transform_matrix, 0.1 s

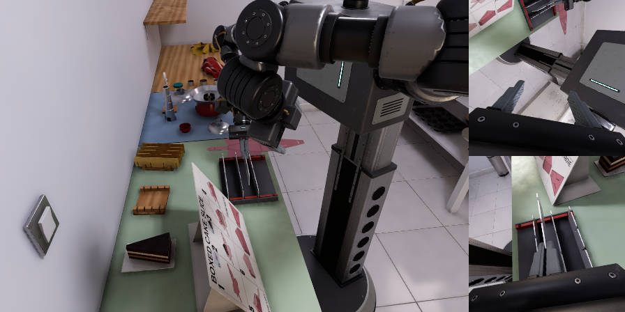R 252 -228 120, 26 66 -71, 93 -36 1, 2. L 376 201 507, -61 -35 -71, -61 -35 70, 80. Base. Camera 714 663 851, -34 -73 -59, -90 44 -3
right matrix: 0.251 0.933 0.257 0.252 0.665 -0.359 0.655 -0.228 0.704 0.006 -0.710 0.120; gripper: 0.002
left matrix: 0.499 -0.614 -0.611 0.376 -0.867 -0.354 -0.351 0.201 -0.001 0.705 -0.709 0.507; gripper: 0.080
base: 0.000 0.000 0.000

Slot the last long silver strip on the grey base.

right matrix: 0.250 0.938 0.243 0.200 0.665 -0.348 0.661 -0.204 0.704 -0.004 -0.710 0.112; gripper: 0.000
left matrix: 0.498 -0.615 -0.611 0.376 -0.867 -0.354 -0.351 0.202 0.000 0.705 -0.709 0.507
